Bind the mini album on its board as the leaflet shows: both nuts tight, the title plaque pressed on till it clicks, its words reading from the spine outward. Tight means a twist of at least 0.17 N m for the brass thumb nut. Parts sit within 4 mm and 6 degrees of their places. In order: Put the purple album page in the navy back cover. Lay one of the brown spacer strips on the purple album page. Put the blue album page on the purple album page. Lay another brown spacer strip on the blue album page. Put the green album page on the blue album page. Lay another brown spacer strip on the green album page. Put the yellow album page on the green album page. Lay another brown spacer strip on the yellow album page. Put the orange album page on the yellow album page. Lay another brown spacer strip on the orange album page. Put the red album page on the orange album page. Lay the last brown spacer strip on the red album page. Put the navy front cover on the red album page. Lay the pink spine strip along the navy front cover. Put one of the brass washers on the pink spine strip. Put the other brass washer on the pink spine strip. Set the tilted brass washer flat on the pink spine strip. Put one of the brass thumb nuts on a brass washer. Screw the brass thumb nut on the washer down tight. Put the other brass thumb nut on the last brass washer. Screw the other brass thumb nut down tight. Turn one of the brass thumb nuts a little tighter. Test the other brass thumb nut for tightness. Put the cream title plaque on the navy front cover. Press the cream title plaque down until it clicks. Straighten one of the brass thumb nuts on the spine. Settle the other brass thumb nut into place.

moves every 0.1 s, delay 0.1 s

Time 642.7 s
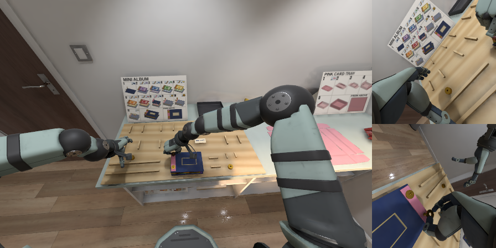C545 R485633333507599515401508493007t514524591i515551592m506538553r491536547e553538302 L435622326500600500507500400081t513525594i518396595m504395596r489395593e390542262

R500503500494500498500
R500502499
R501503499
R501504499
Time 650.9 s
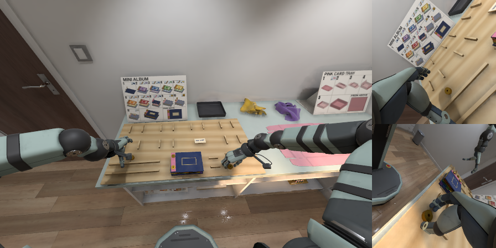C545 R557645323500600500400500493036t513515605i520564605m505564606r492534555e601543286 L434621326500600500507500400081t513525594i518396595m504395596r489395593e389542262

R500503500
R500499499
hold
hold
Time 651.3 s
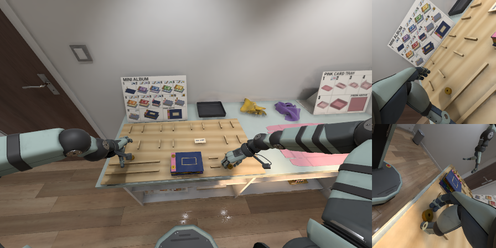C545 R557646324500600501400500493036t513515605i520564605m505564606r492534555e601543287 L434622326500600500507500400081t513525594i518396595m504395596r489395593e389542262

hold
Rm500500499
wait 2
Rt500501500
Rt500504500i500496500m500496500
Rt500505500i500495500
Rt500505500i500495500m500496500
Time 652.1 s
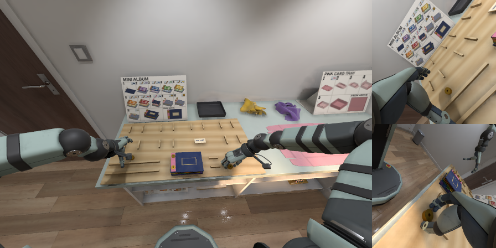C545 R557646323500600500400500493033t513517605i520562605m505562605r492534555e601543286 L434622326500600500507500400081t513525594i518396595m504395596r489395593e389542262

Rt500505500i500495500m500496500
Rt500504500i500495500m500496500
R500499499t500505500i500495500m500496501
Rt500505500i500495500m500496501
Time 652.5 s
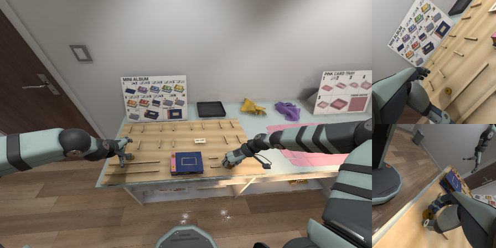C545 R557646323500600500400500493022t513522605i520556606m505557605r492534555e601543286 L434622326500600500507500400081t513525594i518396595m504395596r489395593e389542262

Rt499500500i500499500m500495500
Rm500494499
Rt500499499i500500499m500494499
Rt500506498i500496499m500499499
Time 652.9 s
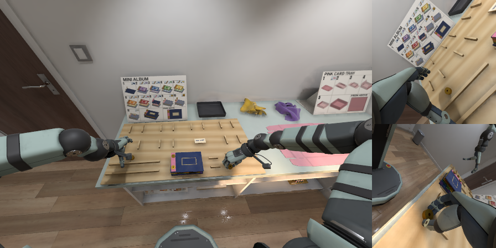C545 R557645323500600500400500493020t512521605i520555606m505552605r492534555e601543286 L434622326500600500507500400081t513525594i518396595m504395596r489395593e389542262

Rt501512497i499495499m500499499r500500498
Rt501509499m500501500
Rt501508499m500499500r500500497
Ri499494499m500498499
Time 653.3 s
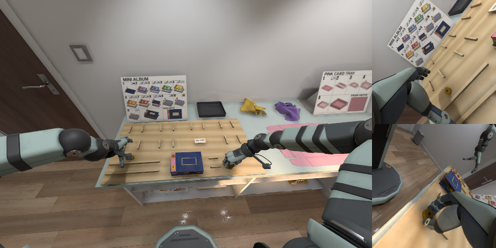C545 R557646323500600500400500493017t512524604i520555606m505553605r492534554e601543286 L434622326500600500507500400081t513525594i518396595m504395596r489395593e389542262

Rr500500498
Rr500500498
Rr500500498
Rt501508498r500500498
Rr500501498
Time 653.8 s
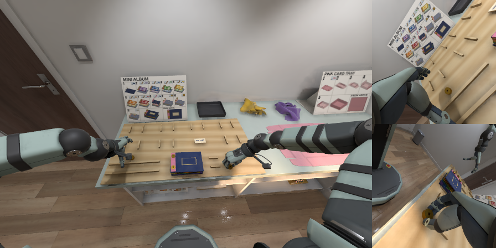C545 R557645323500600500400500493017t512524605i520554606m505552605r492534551e601543286 L434622326500600500507500400081t513525594i518396595m504395596r489395593e389542262

hold
Ri500494498
R500497499r500501499
R500493499t502509498
R500485499i499494498m500498499r500501499
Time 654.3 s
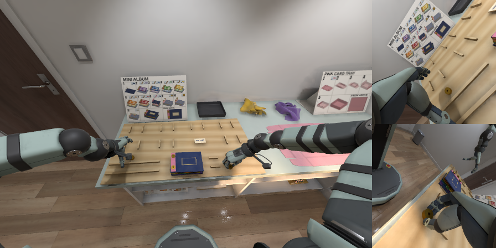C545 R557645323500600500400500493017t512524605i520554606m505552605r492535549e601543286 L434622326500600500507500400081t513525594i518396595m504395596r489395593e389542262

R500476499
R500469498i498493498r500500499
R500464499r500500499
R500470499
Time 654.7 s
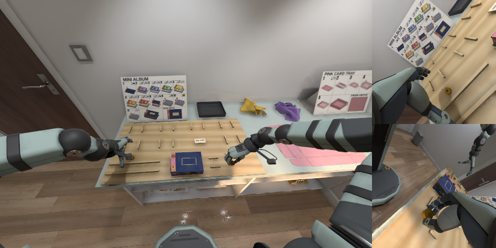C545 R557634323500600501400500493017t513524605i520554606m505552605r492536548e601537281 L434622326500600500507500400081t513525594i518396595m504395596r489395593e389542262

R500480499
R500490499
R500496499
hold
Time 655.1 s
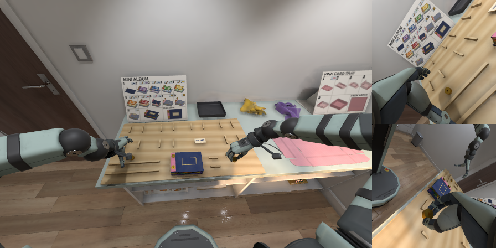C545 R557626323500600501400500493017t513524605i520554606m505552605r492536547e601532277 L434622326500600500507500400081t513525594i518396595m504395596r489395593e389542262

hold
B500500501
B498503510
B495507526
B493511543
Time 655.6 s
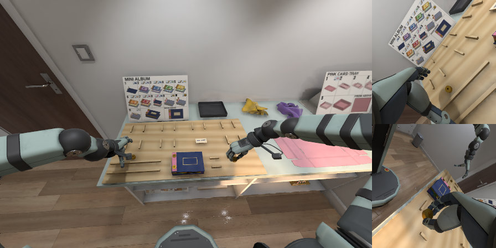C545 R557626323499600500400499493017t513524605i520554606m505552605r492536547e600532277 L434621326500600500507500400081t513525594i518396595m504395596r489395593e389542262

B491514555
R497498499 B489517562
B488517565
B488516563
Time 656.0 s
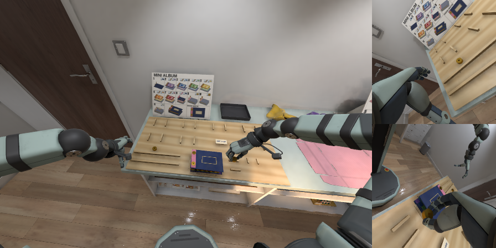C545 R557626323500600500400500493017t513524605i520554606m505552605r492536547e604532275 L434622326500600500507500400081t513525594i518396595m504395596r489395593e392542265

B490514555
B492511543
B495507529
hold
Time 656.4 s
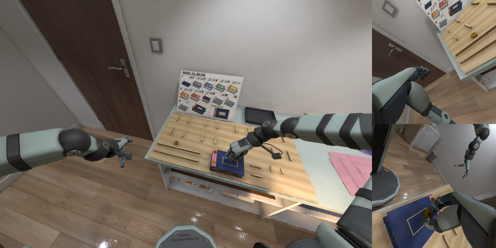C545 R558626324500600501400500493017t513524605i520554606m505552605r492536547e603532277 L435622326500600500507500400081t513525594i518396595m504395596r489395593e391542264

hold
hold
hold
Rt501509498m500499500
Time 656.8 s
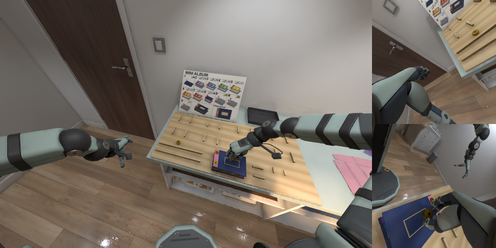C545 R557626323500600500400500493017t513524605i520554606m505552605r492536547e600532277 L434622326500600500507500400081t513525594i518396595m504395596r489395593e389542262

hold
hold
hold
hold
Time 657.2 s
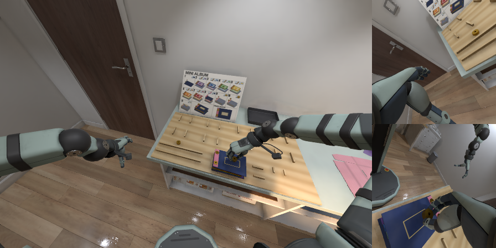C545 R557626324500600501400500493017t512524605i520554606m505552605r492536547e601532277 L435622326500600500507500400081t513525594i518396595m504395596r489395593e389542262

R496500503500503500500
R490500509500507500500
R481500517500512500500
R475501523500516500500
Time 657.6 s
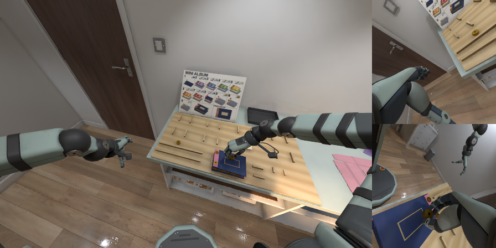C545 R554626327500600500400500500017t512524605i520554606m505552605r492536547e601533278 L434621326500600500507500400081t513525594i518396595m504395596r489395593e389542262

R475501523500516500500
R480501519500513500500
R486500513500510500500
R491500507501507500500
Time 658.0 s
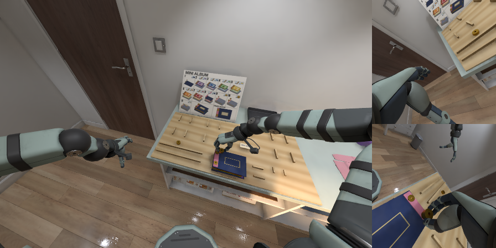C545 R544627336500600500402500522017t512524605i520554606m505552605r492536547e597535284 L435622326500600500507500400081t513525594i518396595m504395596r489395593e389542262

R495500504501504500500
R497499502500502500500
R498499502
R499500501500501500500
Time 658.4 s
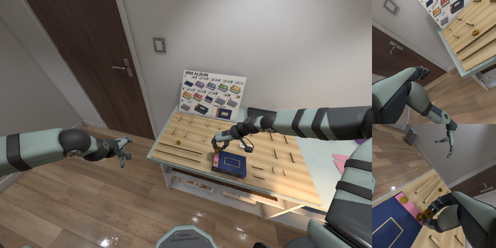C545 R542627338500600500404500527017t512524605i520554606m505552605r492536547e595535286 L434621326500600500507500400081t513525594i518396595m504395596r489395593e389542262

hold
R500499499
R500499499
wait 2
R500503499
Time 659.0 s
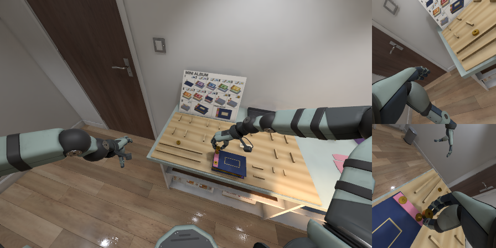C545 R542627339500600500404500528017t512524605i520554606m505552605r492536547e595535286 L434622326500600500507500400081t513525594i518396595m504395596r489395593e389542262

R500506498
R500508498
R501507499
R501505499
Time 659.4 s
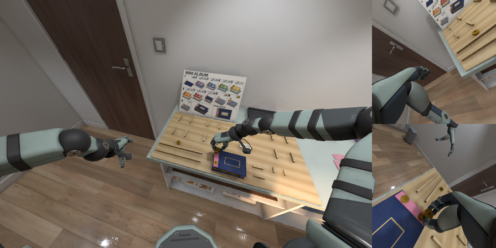C545 R542630339500600500404500528017t512524605i520554606m505552605r492536547e594537287 L434622326500600500507500400081t513525594i518396595m504395596r489395593e389542262

R500503499
R500503499
R500503499
R500503499
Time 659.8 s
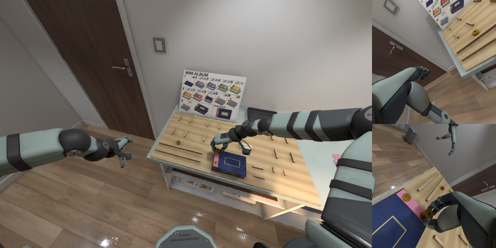C545 R542632339500600500404500528017t512524605i520554606m505552605r492536547e594538288 L434622326500600500507500400081t513525594i518396595m504395596r489395593e389542262

R500503499
hold
hold
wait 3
R500500498500499500500t501506499i500495499
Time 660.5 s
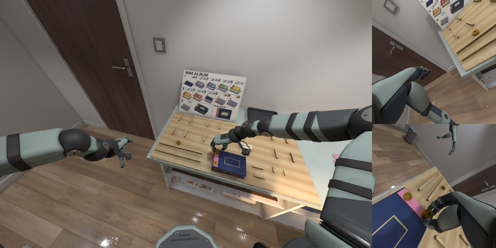C545 R542633339500600500404500528017t512524605i520554606m505552605r492536547e594538289 L434622326500600500507500400081t513525594i518396595m504395596r489395593e389542262

R500500497500498500500t500502500i500499500m500499500
R500500497500497500500t500499500i500501500m500501500
R500499498500495500500
R501499498500489500500t500499500i500501500m500502500
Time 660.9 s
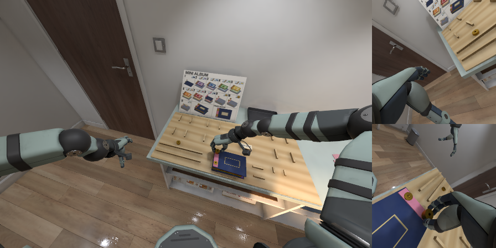C545 R542633338500600500403500525018t512523605i520555606m505552605r492536547e594538289 L434622326500600500507500400081t513525594i518396595m504395596r489395593e389542262

R501499499500482500500i500501500
R500498499500470500500t500497500i500503500m500504500
R500498499500459500500t501494499i499507499m500508499r500499503
R500499499500455500500i499507499m500509499r500498505
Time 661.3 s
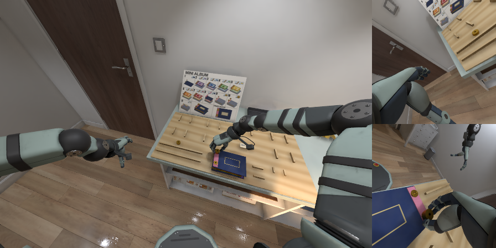C545 R542633338500600500401500488024t512521605i520558606m505556605r492536547e589539292 L434621326500600500507500400081t513525594i518396595m504395596r489395593e389542262

R500500499500455500500i500504500m500506500r500498506
R500500498500454501500i501500500m500502500r500499505
R500500498500454501500
R500500499500454500500i500499500m500499500r500500502
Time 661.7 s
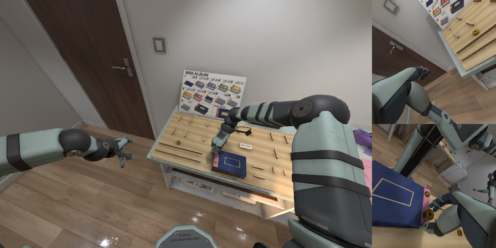C545 R542633338499600500432500426034t513516604i520563605m505563605r492534554e574542301 L435622326500600500507500400081t513525594i518396595m504395596r489395593e389542262

R500501499500454500500
R500501498500454500500r500500501
R500500498501456500500
R500500499500466500500
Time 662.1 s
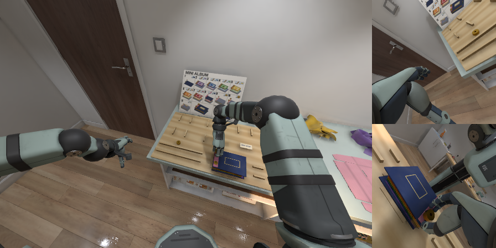C545 R542633338499600500496500400034t513516604i520562605m505563605r492534555e554546305 L435622326500600500507500400081t513525594i518396595m504395596r489395593e390542262

R501500499500477500500
R502500499500487500500e486506500
R501500499501494500500
hold
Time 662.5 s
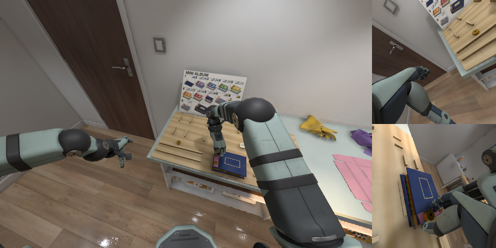C545 R542633338500600500528500404034t513516604i520562605m505563605r492534555e542546304 L435622326500600500507500400081t513525594i518396595m504395596r489395593e390542262

R501499499500500500500
hold
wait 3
R502500499
hold
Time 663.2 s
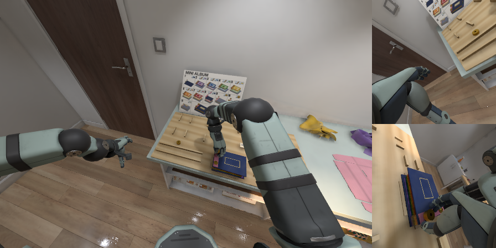C545 R542633338500600500528500404034t513516604i520562605m505563605r492534555e541546304 L435621326500600500507500400081t513525594i518396595m504395596r489395593e390542262

hold
R501500498
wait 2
R500499498t500502501i500496500m500497501
R500498497t500504501i500495500m500496501
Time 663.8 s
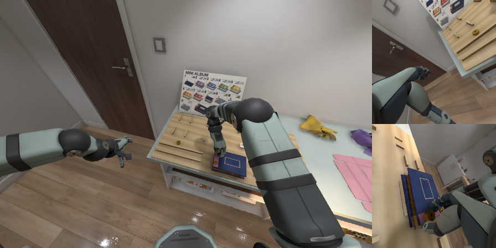C545 R542634338500600500528500404034t513516604i520562605m505563605r492534555e541547304 L435621326500600500507500400081t513525594i518396595m504395596r489395593e390542262

Ri500495500m500495500
R501500498500501500500t500505500i500495500m500494500e503506503
R501500498500507500500t500506500i500495500m500494500e511507505
R501500499500517500500t500501500i500495500m500495500
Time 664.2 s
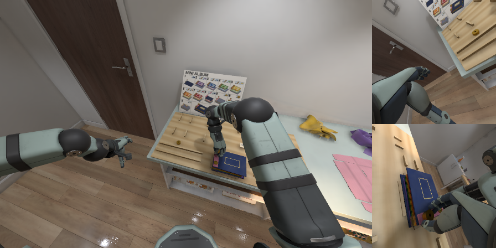C545 R542633338500600500528500404025t513520605i520557605m505557605r492534555e541547304 L435621326500600500507500400081t513525594i518396595m504395596r489395593e390542262

R501500499500532500500i500495500m500494500
R502500499500545500500t500504499i500499499m500499499
R501499500500551500500t501511497i499497498m500497498r500500499
R501499500500551500500t502517495i499495498m500495497r500500497
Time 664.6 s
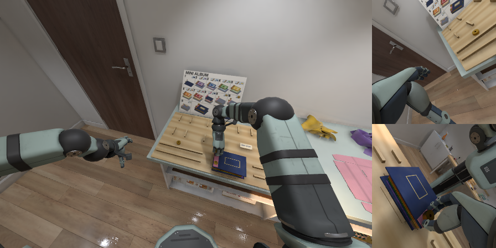C545 R542634337500600500482500402020t512521605i520553606m505553606r492534555e555547306 L435622326500600500507500400081t513525594i518396595m504395596r489395593e390542262

R501499499500551500500t503519495i499492498m500492497
R500499499501551500500i499491498m500491497
R500499499501551500500m500491496r500500498
R501499499500551500500t504517495i498491497r500500498
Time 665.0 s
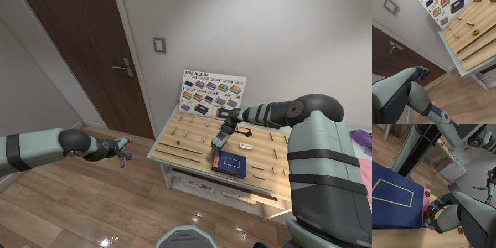C545 R542634338500600500417500444017t511524604i521553605m505553605r492534553e573541301 L435622326500600500507500400081t513525594i518396595m504395596r489395593e389542262

R501499499500551500500t504516495i498492497r500500498e531487478
R501499500500551500500t504517494i498491497r500500498
R501499499500551500500r500500498
R501499499500551500500r500501498
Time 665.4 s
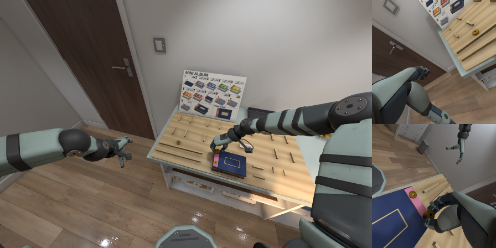C545 R542634338500600500402500519017t512524605i520553605m505553605r492534550e587535291 L434622326500600500507500400081t513525594i518396595m504395596r489395593e389542262

R501499499500552499500t503517495r500501498
R501499499500551499500
R501500499501547499500
R501500499501544499500r500501499
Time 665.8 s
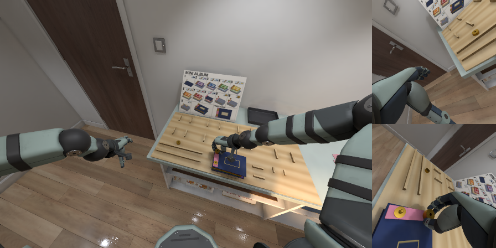C545 R542634338500600499444501583016t513524604i520554605m505553605r492535548e586529287 L434621326500600500507500400081t513525594i518396595m504395596r489395593e389542262

R501500499500543500500t502514496i498492498m500493498
R501500498500542500500t502511497i498493498m500495498r500501499
R501500498500543499500t502512497
R501501498499547500500i499492498m499494498
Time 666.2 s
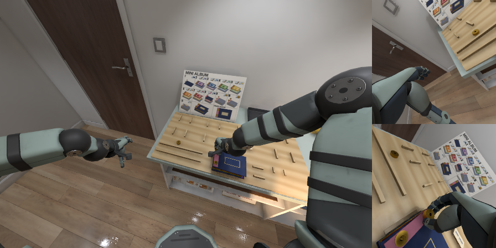C545 R542634338500600500506500600017t513524604i520554606m506553605r492536547e565524291 L435622326500600500507500400081t513525594i518396595m504395596r489395593e390542262

R501501498500550500500t502514495i499491497e453512509
R502501498500552500500t502516495i499490497m499493497
R502501498500553500500t502517495m500492497
R501500498500552499500m500493497
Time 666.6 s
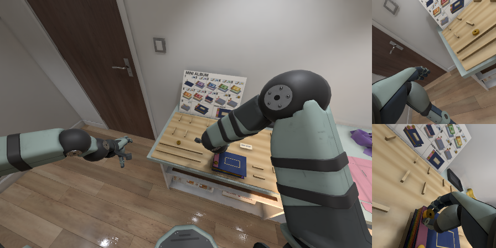C545 R543634338500600500572500570017t513524604i520554605m505552605r492536547e545528294 L435622326500600500507500400081t513525594i518396595m504395596r489395593e390542262

R501500499500552500500
R501501499500552500500
R501501498499552500500
R501501498499551500500e488530510
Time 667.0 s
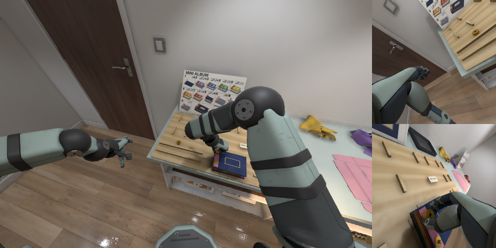C545 R543634338501600500600499497016t513524605i521553605m505552605r492536547e537538299 L435622326500600500507500400081t513525594i518396595m504395596r489395593e390542262

R501501498500551500500e487527507
R501501498500551500500e492525507
R501501499500551501500
R501500499500550501500e514522511
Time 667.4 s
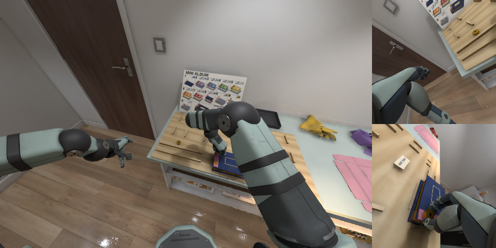C545 R542634337501600500568500426016t513524605i521553605m505551605r492536547e532549303 L435622326500600500507500400081t513525594i518396595m504395596r489395593e390542262

R502500499499547501500e524513510
R502500499499535500500
R502500498500522500500t502516495i498491497m500495498e518506505
R502500498500510500500t502514496i498492498m500496499
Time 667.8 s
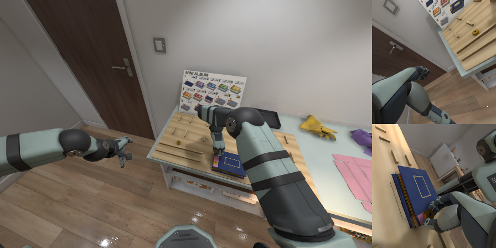C545 R542634338500600500507500400016t513524605i521553605m505552605r492536547e540555307 L435622326500600500507500400081t513525594i518396595m504395596r489395593e389542262

Rt502516495i498491497m500495498
Rt503518495m500494498
hold
Rt502512497i499493498m500496499
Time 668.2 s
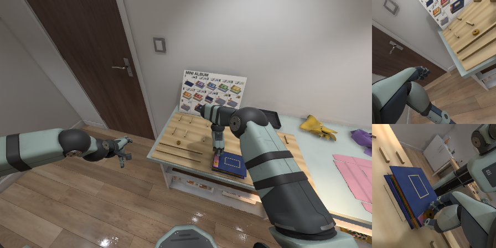C545 R542634338501600499498499400016t512524605i520553605m505552605r492536547e543556307 L435622326500600500507500400081t513525594i518396595m504395596r489395593e390542262

R501500498500499501500t501504499i500498499m500499499
R501500498501498501500t500499500i500501500m500501500
R502500498501496500500
R502500498500494500500i500501500m500501500
R501499498500489500500t500499500i500501500m500501500
